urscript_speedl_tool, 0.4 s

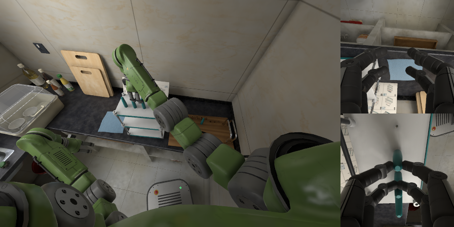R -184 497 459, 1 100 0, -11 0 -99, 10, tips 18 -12 146, 18 14 146, -18 6 143, -18 -6 143. L -483 646 218, 2 97 22, -99 0 11, 32, tips 18 24 146, 18 -24 147, -18 -24 146, -18 24 146. Base. Camera 892, 0 81 58, 100 0 0

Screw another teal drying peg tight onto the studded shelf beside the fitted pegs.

speedl(in_tool([0.018, -0.033, 0.001, 0.00, 0.01, 2.23]), a=5) # right
rq_move(255) # right
set_thumb([0.000, 0.000, 0.000]) # right
set_index([0.000, 0.000, 0.000]) # right
set_middle([0.000, 0.000, 0.000]) # right
set_ring([0.000, 0.000, 0.000]) # right
speedl(in_tool([0.000, 0.000, 0.000, 0.00, 0.00, 0.00]), a=5) # left
rq_move(190) # left
set_thumb([0.000, 0.000, 0.000]) # left
set_index([0.000, 0.000, 0.000]) # left
set_middle([0.000, 0.000, 0.000]) # left
set_ring([0.000, 0.000, 0.000]) # left
set_base([0.000, 0.000, 0.000])
